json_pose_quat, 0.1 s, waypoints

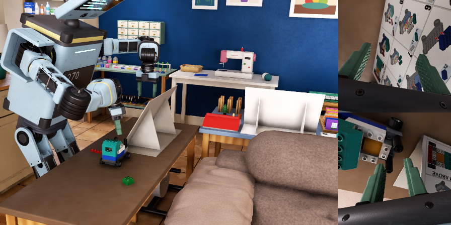R 335 -50 128, 14 9 -99, -57 82 0, 29. L 350 251 237, 0 0 -100, 100 1 0, 70. Base. Camera 1010 -1412 655, -29 92 -28, 95 32 4
{"right": {"position": [0.335, -0.050, 0.128], "rotation": [0.080, -0.297, 0.951, 0.024], "gripper": 0.029}, "left": {"position": [0.350, 0.251, 0.237], "rotation": [0.000, 0.703, 0.711, -0.003], "gripper": 0.070}, "base": [0.000, 0.000, 0.000]}

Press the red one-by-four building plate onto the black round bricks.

{"right": {"position": [0.268, -0.049, 0.111], "rotation": [0.043, -0.132, 0.990, 0.004]}, "left": {"position": [0.350, 0.250, 0.237], "rotation": [-0.002, 0.703, 0.711, -0.001]}}
